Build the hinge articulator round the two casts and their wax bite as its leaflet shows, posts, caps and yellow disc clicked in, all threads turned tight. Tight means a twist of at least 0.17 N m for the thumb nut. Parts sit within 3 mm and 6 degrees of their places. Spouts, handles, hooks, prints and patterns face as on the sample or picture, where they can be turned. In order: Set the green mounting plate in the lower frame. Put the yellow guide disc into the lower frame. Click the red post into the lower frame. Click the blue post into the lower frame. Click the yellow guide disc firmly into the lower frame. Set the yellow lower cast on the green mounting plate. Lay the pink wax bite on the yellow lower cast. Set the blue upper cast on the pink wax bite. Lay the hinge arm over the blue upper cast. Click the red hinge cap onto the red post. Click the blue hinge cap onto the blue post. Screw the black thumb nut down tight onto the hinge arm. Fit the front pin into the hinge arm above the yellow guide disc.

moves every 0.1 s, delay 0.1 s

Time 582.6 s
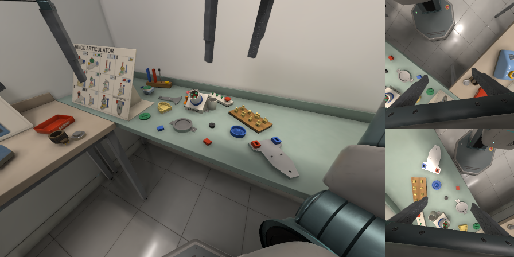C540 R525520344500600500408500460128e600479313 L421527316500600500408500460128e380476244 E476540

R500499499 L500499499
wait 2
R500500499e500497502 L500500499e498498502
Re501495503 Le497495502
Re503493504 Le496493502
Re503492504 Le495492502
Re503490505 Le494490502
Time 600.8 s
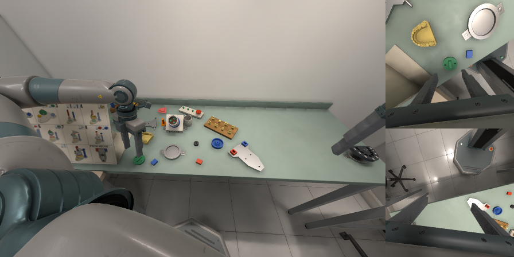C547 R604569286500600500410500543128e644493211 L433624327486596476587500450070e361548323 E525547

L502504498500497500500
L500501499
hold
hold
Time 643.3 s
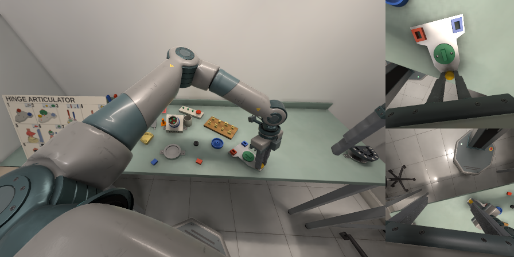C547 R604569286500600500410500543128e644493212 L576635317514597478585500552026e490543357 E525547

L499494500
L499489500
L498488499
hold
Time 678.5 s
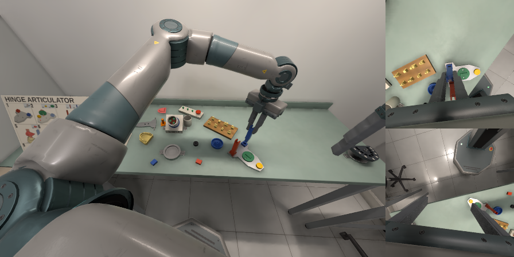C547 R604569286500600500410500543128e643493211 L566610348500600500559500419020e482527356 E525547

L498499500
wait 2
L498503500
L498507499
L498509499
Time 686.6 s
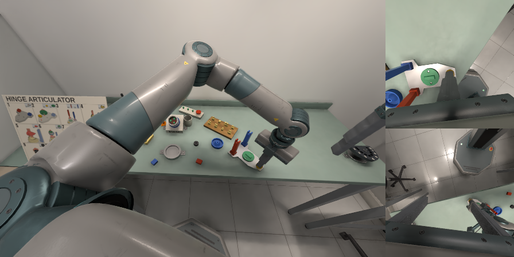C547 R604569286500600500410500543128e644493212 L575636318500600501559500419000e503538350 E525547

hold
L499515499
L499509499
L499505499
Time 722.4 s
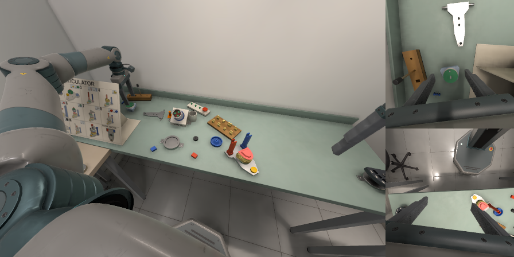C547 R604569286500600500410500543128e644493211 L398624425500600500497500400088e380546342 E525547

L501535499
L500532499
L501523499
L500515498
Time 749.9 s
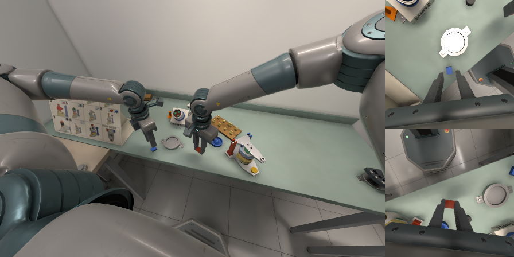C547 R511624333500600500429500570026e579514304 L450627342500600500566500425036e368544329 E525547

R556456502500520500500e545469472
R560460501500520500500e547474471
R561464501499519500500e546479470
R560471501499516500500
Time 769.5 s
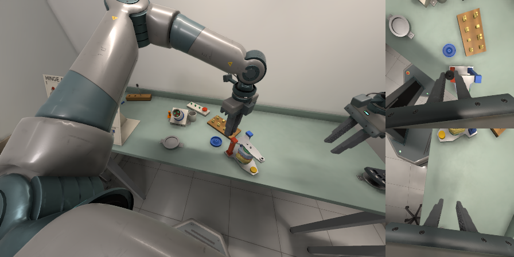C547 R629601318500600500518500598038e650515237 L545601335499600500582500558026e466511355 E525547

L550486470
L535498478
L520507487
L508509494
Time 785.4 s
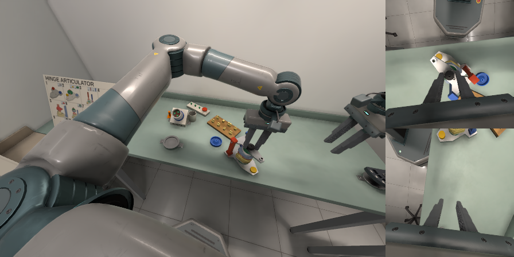C547 R629601318500600501518500598038e650515237 L559613326500600500400500500035e481535358 E525547

L499499500500425500500e501491498
L498499500500425499500
L498499499500425499500
L498499499500426500500e501488497
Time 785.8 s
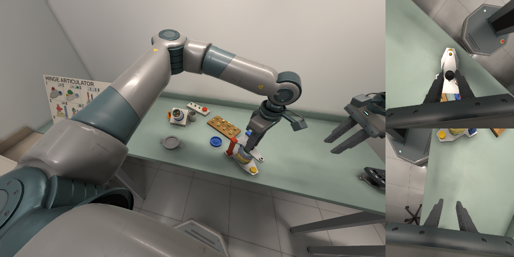C547 R629601318500600501518500598038e650515237 L559613326500600500433500426035e481532357 E525547

L499499500500426500500
L499499500500426500500
L499500499500425500500
L499499499500425500500
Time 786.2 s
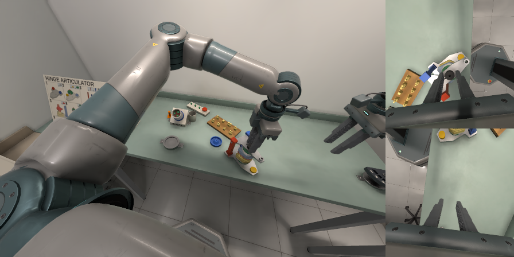C547 R629601318500600501518500598038e650515237 L559613326500600500509500400035e482527356 E525547

L499499499500425500500e503486495
L499499500500426500500
L499499500501426500500
L499499500501426500500
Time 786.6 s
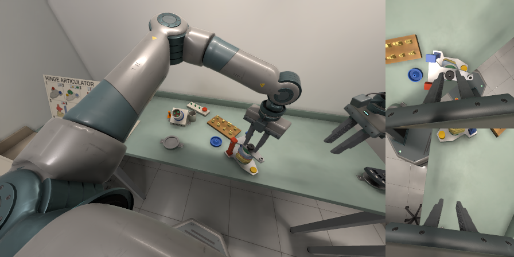C547 R629601318500600501518500598038e650515237 L560613327500600500585500448035e482522354 E525547

L498499499501425500500
L498499499500425499500e503483493
L498499500500428499500
L499499500500440500500
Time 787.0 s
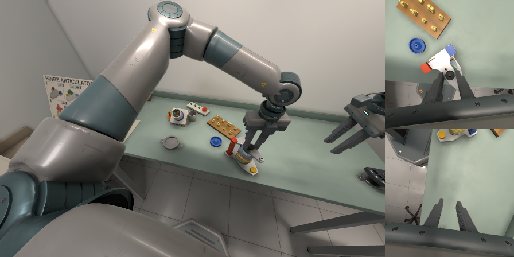C547 R629601318500600501518500598038e650515237 L559613327500600500596500527035e483517352 E525547

L499499499500454500500
L499499499500472500500
hold
hold
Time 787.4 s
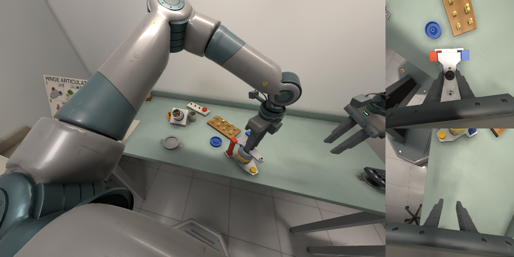C547 R629601318500600501518500598038e650515237 L559613326500600500583500556035e484514351 E525547

L498499500500499500465
hold
hold
hold
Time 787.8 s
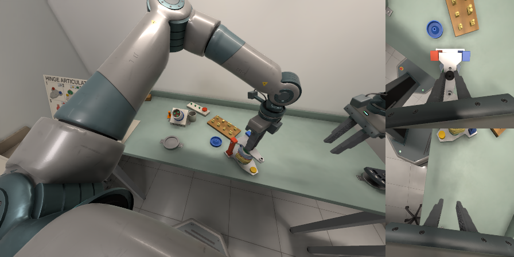C547 R629601318500600501518500598038e650515237 L559613326500600500583500556026e484514350 E525547

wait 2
L499503499500508500500
L499507499500519500500
L499507499500538500500
L499507499500554500500
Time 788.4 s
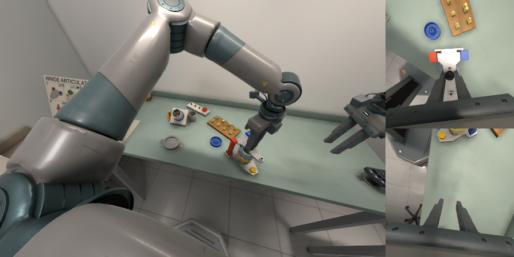C547 R629601318500600501518499598038e650515238 L560613327500600500591500541026e484516351 E525547

L499507499500565500500
L498507499500571500500e498521508
L498507499499573500500e497521508
L498507499499574500500e498521507
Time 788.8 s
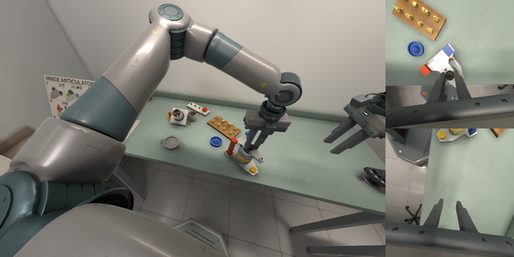C547 R629601319500600501518499598038e650515238 L560613327500600501595500469026e483520354 E525547

L498507499499573500500e498521507
L498507499500573500500
L498507499500574500500
L498507499500574500500
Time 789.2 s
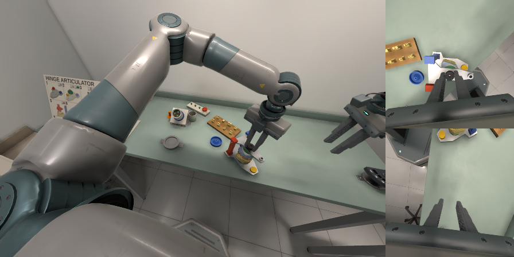C547 R629601319500600501518499598038e650515238 L560613327500600501543500410026e482525356 E525547

L498507499500574501500
L498507500500574501500
L498507500500574501500e502516503
L498507500500573501500e501515503
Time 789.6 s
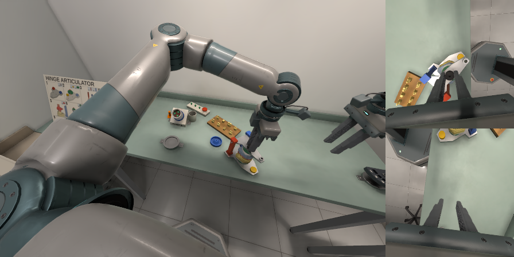C547 R629601319500600501518499598038e650515238 L560613327500600500463500407026e482530357 E525547

L498507500500573500500e500514503
L498507500500573500500
L498507500500574500500
L498507500500574501500
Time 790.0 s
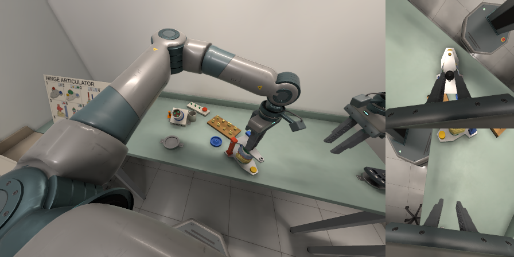C547 R629601319500600501518499598038e650515238 L560613327501600500407501462026e481533358 E525547

L498507500500574501500
L498507500500571501500
L498507500500560500500e502511501
L498507500500545500500
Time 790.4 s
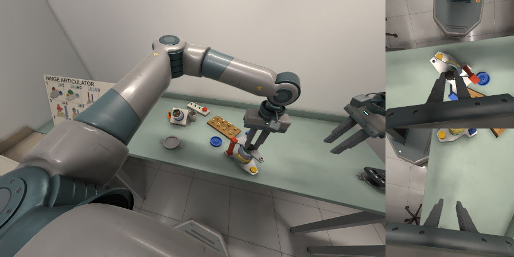C547 R629601319500600501518499598038e650515238 L560613327500600500408500538026e481536358 E525547

L498507500500528500500
hold
hold
hold
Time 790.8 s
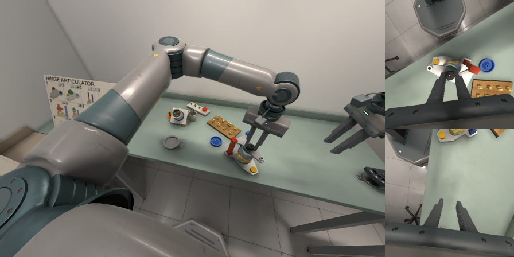C547 R629601319500600501518499598038e650515238 L560613327501600500419501559026e481537359 E525547

hold
hold
L498507499501517501500
L498507499501533501500
L498507499500546500500
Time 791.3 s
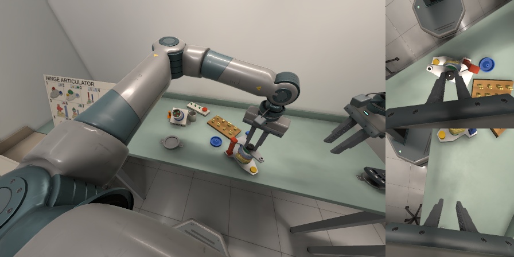C547 R629601319500600501518499598038e650515238 L560613327500600500425500566026e481537359 E525547

L498506500500549500500
L498506500500537500500
hold
hold
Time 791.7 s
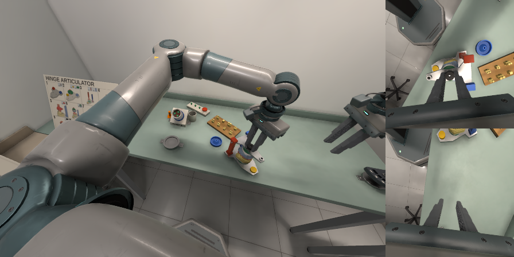C547 R629601319500600501518499598038e650515238 L560613327500600500463500593026e481539359 E525547

hold
hold
hold
L498506499500517500500
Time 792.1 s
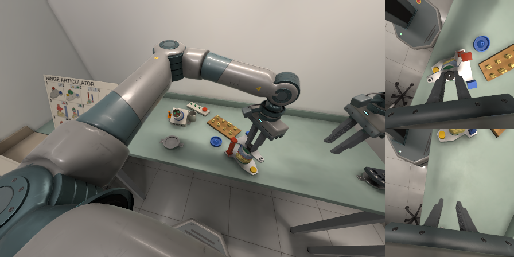C547 R629601319500600501518499598038e650515238 L560613327500600500466500594026e481539359 E525547

L498506499500533500500
L498506499500546501500e503508500
L499506499500549501500e502505500
L498506499500537501500e502505500
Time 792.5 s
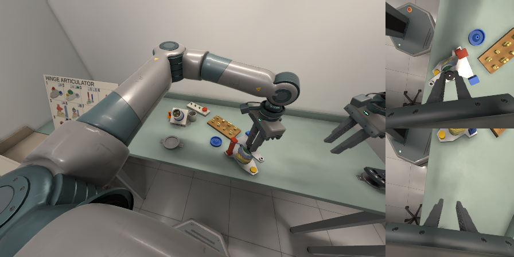C547 R629601319500600501518499598038e650515238 L560613327500600500500500600026e481540359 E525547

hold
L498506499500509500500
hold
hold
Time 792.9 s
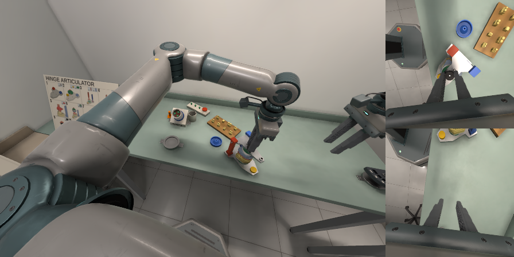C547 R629601319500600501518499598038e650515238 L560613327500600500525500597026e481540359 E525547

hold
L498503499
L498500499
L498499499
L498499499500500500510
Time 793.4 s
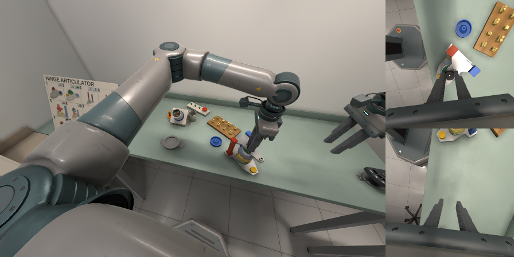C547 R629601318500600501518500598038e650515237 L559613327500600500525500597026e481540359 E525547

hold
hold
hold
L499499500500496500500
L499500500500477500500
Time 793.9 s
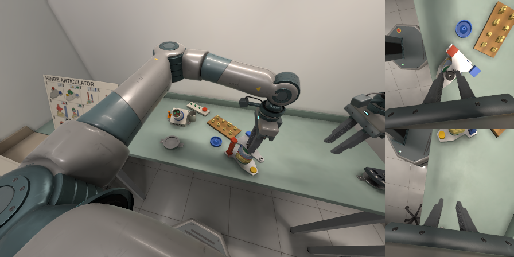C547 R629601318500600501518499598038e650515237 L559613326500600500525500597036e481540359 E525547

L499500500500456500500
L499499499500439500500
L499499499500431500500e502492498
L499499499500429500500
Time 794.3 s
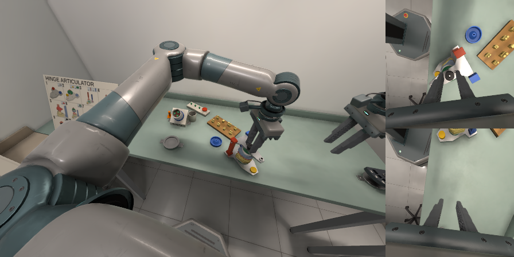C547 R629601318500600501518500598038e650515237 L559613326500600500478500598036e481539358 E525547

L499499500500428500500
L499499500500427500500
L499499499500427500500
L499499499500427500500e501490498
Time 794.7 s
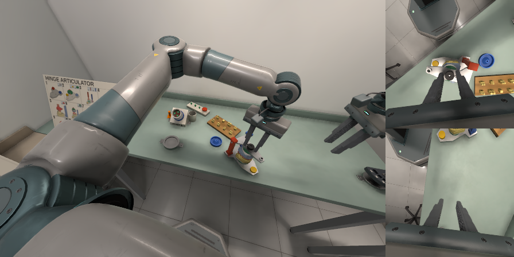C547 R629601318500600501518500598038e650515237 L559613327500600500415500552036e481535358 E525547

L498499499500427500500
L498499500500427500500
L499499499500428499500
L499499500500428499500
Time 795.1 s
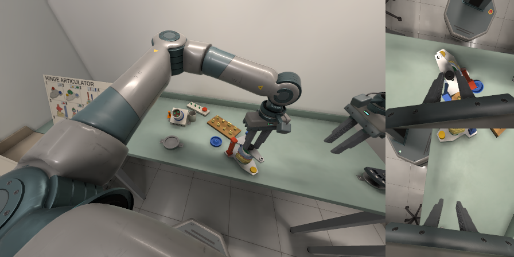C547 R629601318500600501518500598038e650515237 L559613326500600500407500464036e481532357 E525547

L499499500500430500500e502490497
L499499500500441500500
L499499499500455500500
L498500499500473500500
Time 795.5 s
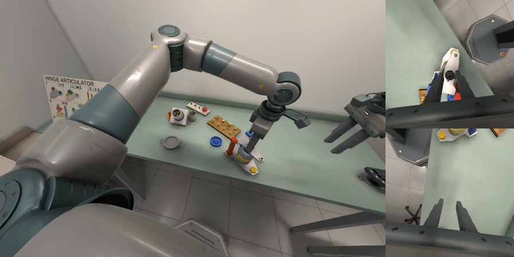C547 R629601318500600501518500598038e650515237 L560613327500600500446500416036e482529356 E525547

hold
hold
L499499500500498499464
hold
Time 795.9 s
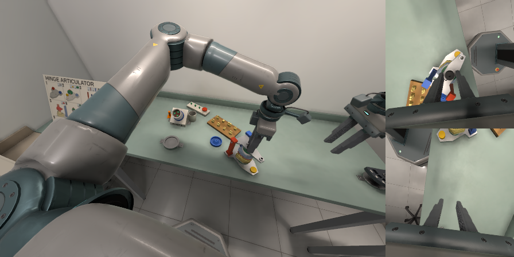C547 R629601318500600501518500598038e650515237 L559613326500600500461500408036e482528356 E525547

hold
hold
L499499499500502500500
L499503499501509500500
L499506499501517500500
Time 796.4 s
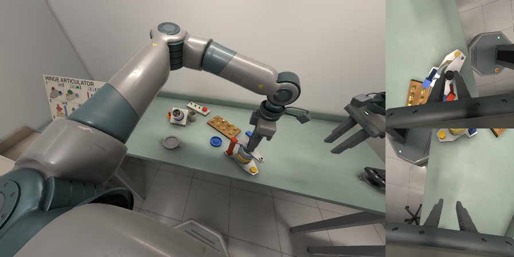C547 R629601318500600501518500598038e650515237 L559613326500600500461500408026e482528356 E525547

L499507499500527500500
L499507500500533500500
L498507499500538500500
L498507499500537500500
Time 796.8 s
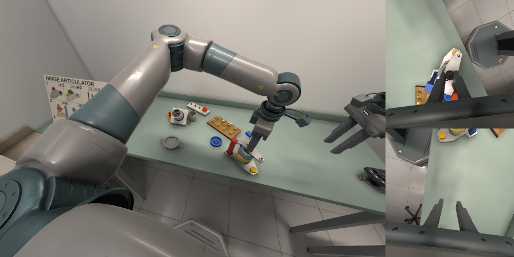C547 R629601318500600501518499598038e650515238 L560613327500600500437500423026e482531357 E525547

L498506499500528500500
hold
hold
hold
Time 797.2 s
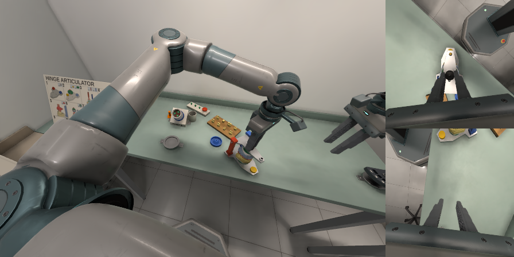C547 R629601319500600501518499598038e650515238 L560613327500600500417500444026e482532357 E525547

hold
hold
L498506499500520500500e501506501
L498506499500536500500e502509501
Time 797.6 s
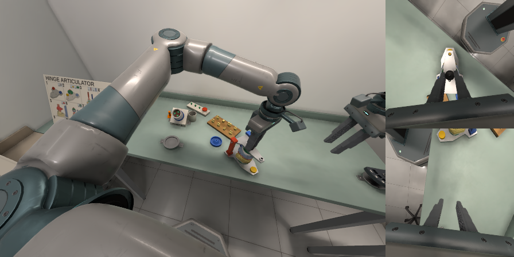C547 R629601319500600501518499598038e650515238 L560613327500600500415500448026e482532357 E525547

L498506499500536500500e502509501
L498506499e501507501
hold
hold
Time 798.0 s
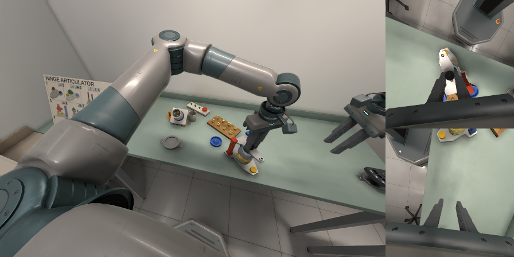C547 R629601318500600501518499598038e650515238 L560613327500600501403500475025e482533358 E525547

hold
hold
L498505499499511500500
L498505499500519500500
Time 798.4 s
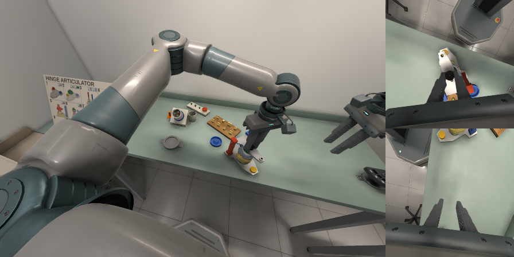C547 R629601319500600501518499598038e650515238 L560613327500600500403500478025e482533358 E525547

L498505499500519500500
hold
hold
hold
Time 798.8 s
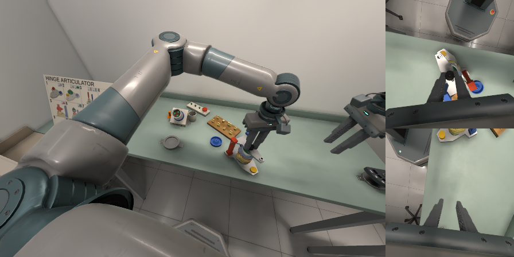C547 R629601318500600501518499598038e650515238 L560614327500600501400500492025e481534358 E525547

hold
hold
L498505499500521500500
L498505499500537500500
L498505499500536500500
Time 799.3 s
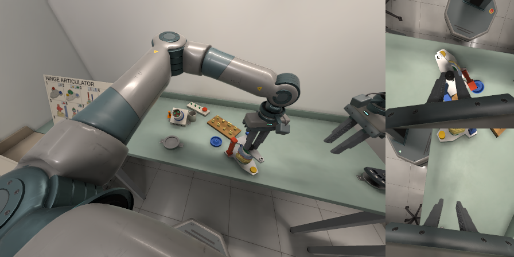C547 R629601318500600501518499598038e650515238 L560614327500600501400500508026e481534358 E525547

hold
L498504500500511501500
hold
hold
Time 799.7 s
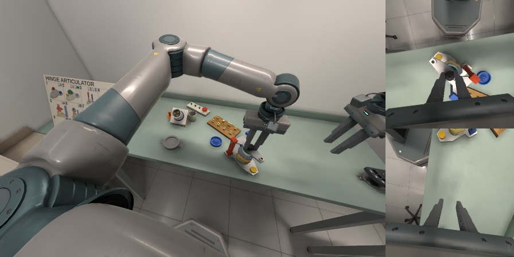C547 R629601318500600501518499598038e650515238 L560614327500600500404500527026e481535358 E525547

hold
hold
L498504500500521500500
L498504500500537500500
